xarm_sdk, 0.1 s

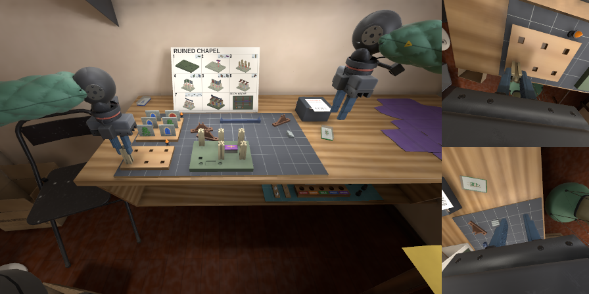R 705 -222 183, 1 -1 -100, -97 -23 0, 34. L 502 417 79, 0 0 -100, 23 -97 0, 19. Camera 142 21 464, 74 17 -65, 22 -98 0
right.set_servo_cartesian([705.4, -222.1, 182.6, -179.8, -0.4, -76.8])
right.set_gripper_position(261)
left.set_servo_cartesian([501.6, 417.1, 79.1, 179.9, 0.1, 13.2])
left.set_gripper_position(148)

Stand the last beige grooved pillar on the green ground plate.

right.set_servo_cartesian([705.1, -222.4, 182.6, -179.8, -0.4, -76.8])
left.set_servo_cartesian([501.9, 416.3, 85.8, 179.8, 0.0, 13.2])
left.set_gripper_position(1)
